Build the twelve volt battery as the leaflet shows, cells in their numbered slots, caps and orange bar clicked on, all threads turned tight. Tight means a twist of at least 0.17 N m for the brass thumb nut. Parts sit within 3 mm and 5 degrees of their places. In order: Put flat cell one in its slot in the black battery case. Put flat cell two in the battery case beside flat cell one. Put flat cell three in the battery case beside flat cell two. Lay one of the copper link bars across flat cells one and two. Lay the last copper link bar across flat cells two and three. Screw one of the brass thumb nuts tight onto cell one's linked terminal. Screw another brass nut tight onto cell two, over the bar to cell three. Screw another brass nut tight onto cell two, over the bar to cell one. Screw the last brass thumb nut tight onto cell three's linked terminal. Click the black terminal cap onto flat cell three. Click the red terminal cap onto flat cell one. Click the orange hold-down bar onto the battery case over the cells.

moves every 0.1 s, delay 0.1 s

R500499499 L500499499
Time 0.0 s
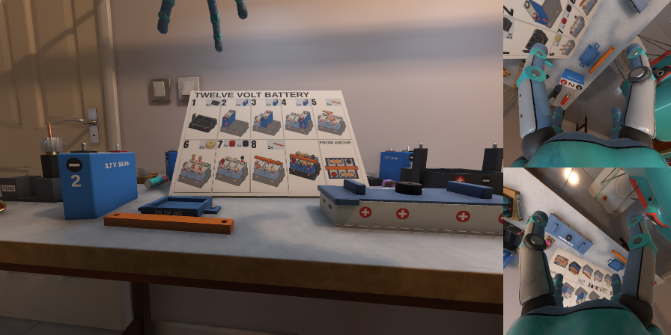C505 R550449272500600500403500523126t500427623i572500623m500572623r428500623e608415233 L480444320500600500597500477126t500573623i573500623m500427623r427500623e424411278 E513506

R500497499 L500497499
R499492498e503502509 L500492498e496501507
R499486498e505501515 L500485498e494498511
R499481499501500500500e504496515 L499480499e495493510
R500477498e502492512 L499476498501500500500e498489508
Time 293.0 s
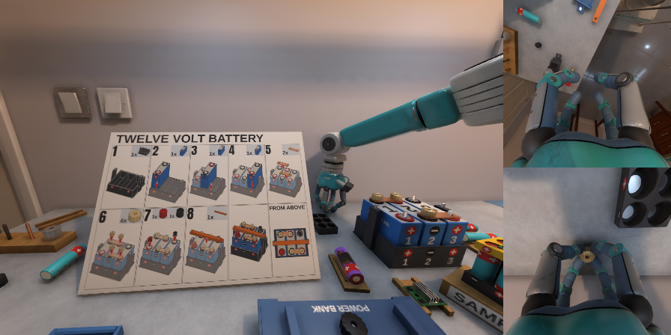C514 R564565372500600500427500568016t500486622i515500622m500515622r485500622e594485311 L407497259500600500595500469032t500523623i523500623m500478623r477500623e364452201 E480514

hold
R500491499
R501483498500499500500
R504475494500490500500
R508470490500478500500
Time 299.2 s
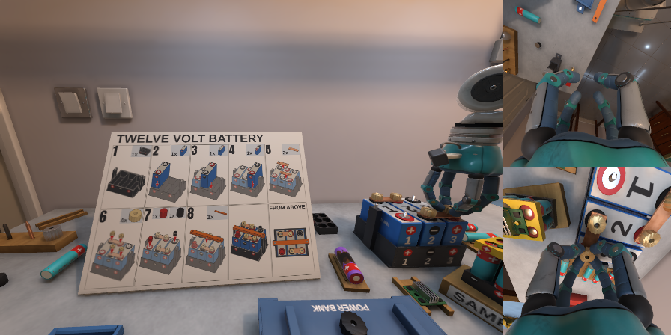C514 R599538321500600500556500583016t500485622i515500622m500515622r485500622e638454267 L407497259500600500595500469032t500523623i523500623m500478623r477500623e364452201 E480514

R501501500500552500500
R501501500500552500500
R501501500500548500500
R501501499500544500500
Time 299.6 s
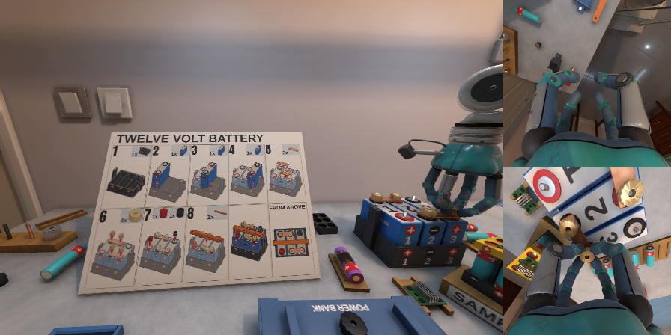C514 R599538321500600500597500523016t500485622i515500622m500515622r485500622e638454267 L407497259500600500595500469032t500523623i523500623m500478623r477500623e364452201 E480514

R501501499500539500500
R501501500500534500500
R501501500500530500500
R501501499500526500500
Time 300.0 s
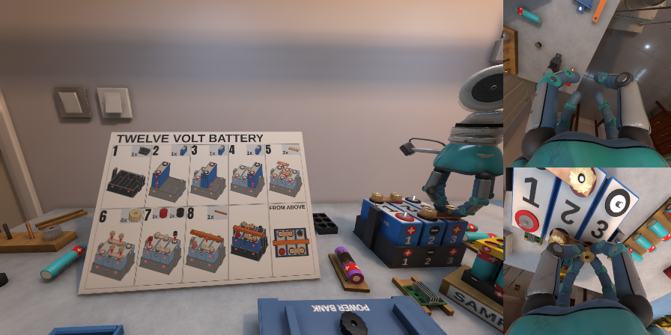C514 R599538321500600500595500470016t500485622i515500622m500515622r485500622e638454267 L407497259500600500595500469032t500523623i523500623m500478623r477500623e364452201 E480514

R501501499500522500500
R501501499500518499500i483499491r518499490
R501501499499511499500i483499491r518499490
R501501499499504500500i483499491r518499490
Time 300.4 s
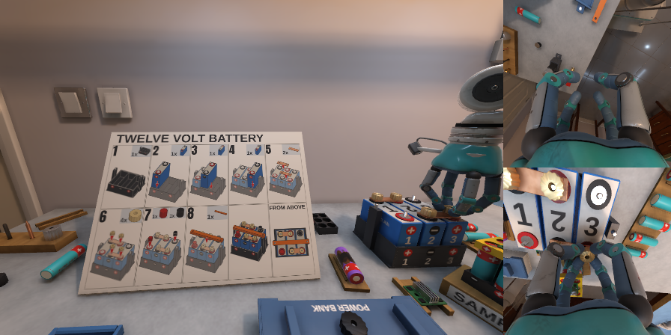C514 R599538321500600501584501445016t500485622i515500622m500515622r485500622e638454267 L407497259500600500595500469032t500523623i523500623m500478623r477500623e364452201 E480514

Ri483499491r518499490
Ri483499491r518499490
Rt500510495i487499493m500485492r514499492
R501501500500497500500t500503499i495500498m500495498r505500498
R500500500500494500500t500499500i501500500m500501500r499500500
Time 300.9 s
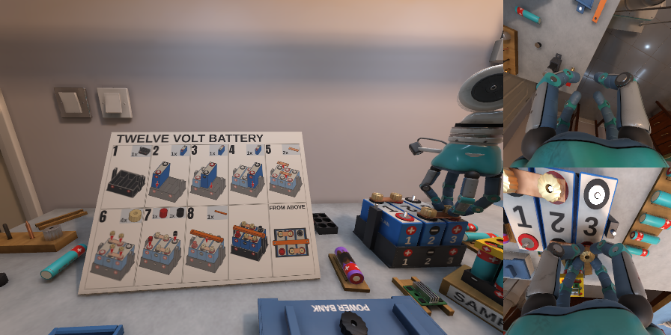C514 R599538321500600500582500442016t500485622i515500622m500515622r485500622e638454267 L407497259500600500595500469032t500523623i523500623m500478623r477500623e364452201 E480514

R500500499500489500500t500498500i502500500m500502500r498500500
R500500500500483500500t500497500i503500500m500503500r497500500
R500499500500473500500t500497500i503500500r497500500
R500498499500463500500m500502500
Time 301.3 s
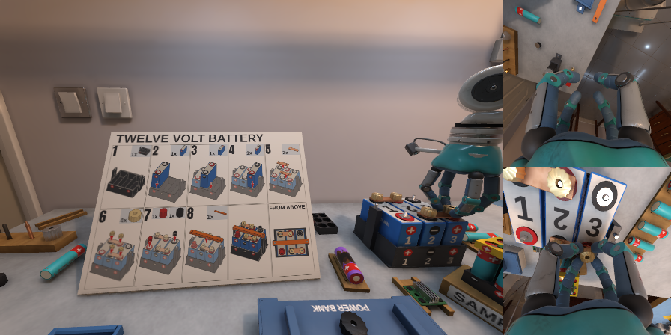C514 R599538321500600500590500456022t500483622i517500622m500518622r483500622e638454267 L407497259500600500595500469032t500523623i523500623m500478623r477500623e364452201 E480514

R500498499500453500500t500498500m500502500r498500500
R501499500500444500500t500498500i502500500m500502500r498500500
R500499500500441500500t500498501i502500501m500502501r498500501
R500499499500440500500t500498501i502500501r498500501
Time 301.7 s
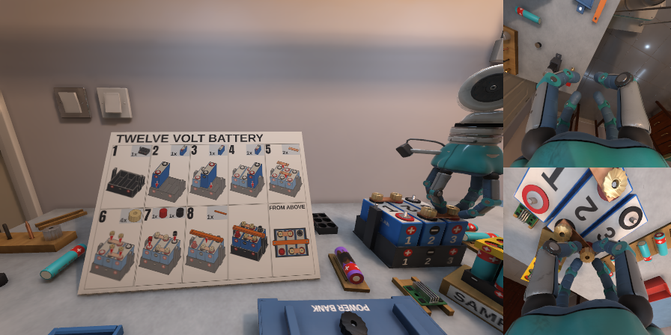C514 R599538321500600500598500521027t500480622i520500622m500520622r480500622e638455267 L407497259500600500595500469032t500523623i523500623m500478623r477500623e364452201 E480514

R500499499500440500500
R501499500500440500500i501500500m500501500
R500499500500439500500
R500498499500440500500
